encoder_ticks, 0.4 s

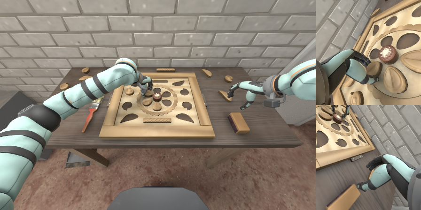R joints 61 103 -49 127 96 -56 48, 469 -308 111, 0 0 -100, 94 33 0, 52, tips 12 7 105, 17 71 105, 3 72 105. L joints 71 39 -49 95 75 -85 58, 592 54 36, 0 0 -100, -87 49 0, 35, tips 13 -12 105, 18 -61 106, 4 -59 105. Torso joints 182. Base. Head 0 40. Camera 183 -1 452, 62 0 -79, 0 -100 0
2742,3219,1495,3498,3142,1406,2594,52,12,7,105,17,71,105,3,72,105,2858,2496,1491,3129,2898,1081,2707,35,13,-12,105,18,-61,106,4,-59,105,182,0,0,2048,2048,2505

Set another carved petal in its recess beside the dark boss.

2742,3219,1495,3498,3142,1406,2594,52,12,7,105,17,71,105,3,71,105,2855,2495,1490,3128,2895,1083,2706,20,14,-25,103,17,-54,104,4,-53,103,182,0,0,2048,2048,2505
